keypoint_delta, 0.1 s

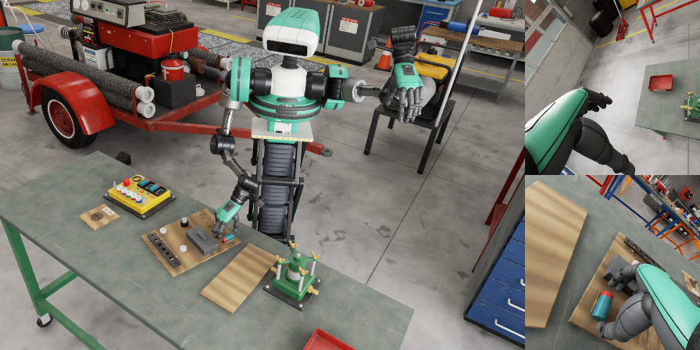R -62 1056 1162, 0 100 1, -76 0 -65, 60, tips 15 9 124, 24 84 125, 6 84 125, -10 40 66, -21 39 60. L 440 460 1098, 0 100 0, -12 0 99, 96, tips 15 12 123, 21 -106 124, 4 -106 125, -13 -107 122, -28 -104 102. Base. Camera 1103, 4 55 83, 100 -7 0

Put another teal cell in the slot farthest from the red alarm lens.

R500513500494500496505500505t500506500i500494500m500495500r500500500l500500500 L500500500 B500500500
